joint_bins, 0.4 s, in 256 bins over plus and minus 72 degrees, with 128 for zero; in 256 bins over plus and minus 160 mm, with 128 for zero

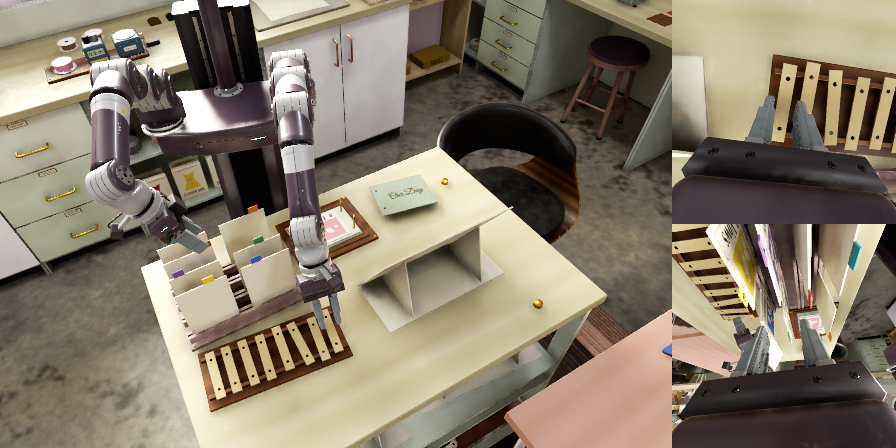R joints -1 56 -12 62 -153 -80 68, 580 -77 249, -9 44 -89, -96 -29 -5, 42. L joints -3 75 -7 59 -13 29 -157, 710 174 50, 43 8 -90, 17 -99 -1, 27. Torso joints 772. Base. Camera 1311 138 1011, -68 8 -73, 17 98 -6

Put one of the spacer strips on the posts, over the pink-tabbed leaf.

128 128 128 128 128 128 128 115 128 133 129 125 127 126 129 74 128 128 128 128
